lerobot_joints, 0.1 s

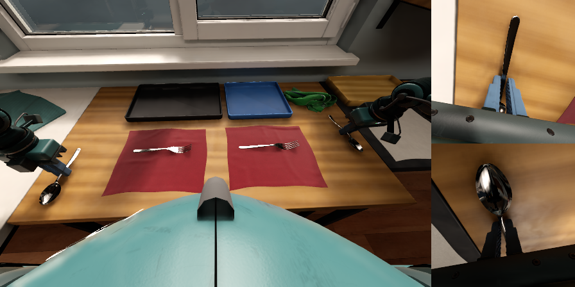R joints 75 76 -85 91 -97 63 -169, 494 -462 15, 30 3 -95, -10 100 0, 9. L joints 74 93 -86 115 86 -78 25, 330 446 16, 0 -1 -100, 5 -100 1, 11. Torso joints 312. Base. Head 0 52. Camera 105 0 433, 62 0 -78, 0 -100 0
{"right_j1.pos": 74.7, "right_j2.pos": 76.2, "right_j3.pos": -84.7, "right_j4.pos": 91.2, "right_j5.pos": -97.3, "right_j6.pos": 63.0, "right_j7.pos": -169.5, "right_grip.pos": 8, "left_j1.pos": 73.7, "left_j2.pos": 93.4, "left_j3.pos": -86.4, "left_j4.pos": 114.8, "left_j5.pos": 86.1, "left_j6.pos": -78.2, "left_j7.pos": 24.7, "left_grip.pos": 10, "t1.pos": 311.7, "forward.pos": 0.0, "left.pos": 0.0, "turn_left.pos": 0.0, "pan.pos": 0.0, "tilt.pos": 51.5}

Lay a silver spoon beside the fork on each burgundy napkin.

{"right_j1.pos": 74.7, "right_j2.pos": 76.2, "right_j3.pos": -84.7, "right_j4.pos": 91.2, "right_j5.pos": -97.3, "right_j6.pos": 63.0, "right_j7.pos": -169.5, "right_grip.pos": 0, "left_j1.pos": 73.8, "left_j2.pos": 93.4, "left_j3.pos": -86.4, "left_j4.pos": 114.8, "left_j5.pos": 86.1, "left_j6.pos": -78.2, "left_j7.pos": 24.7, "left_grip.pos": 0, "t1.pos": 311.7, "forward.pos": -0.1, "left.pos": 0.0, "turn_left.pos": 0.0, "pan.pos": 0.0, "tilt.pos": 51.5}
